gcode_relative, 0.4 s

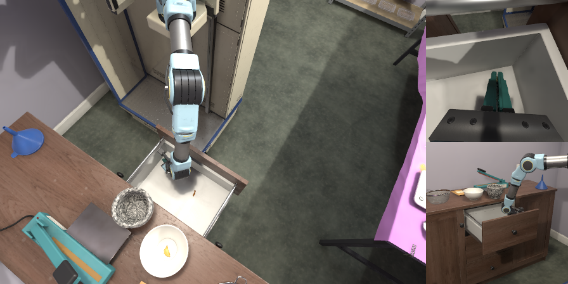R 339 -539 593, -57 17 -81, 28 96 1, 2. Camera 692 -750 1665, -18 36 -92, 84 55 5

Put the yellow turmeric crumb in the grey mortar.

G91 G1 X7.1 Y-5.2 Z-0.1 A0.0 B0.0 C0.0 S6.0
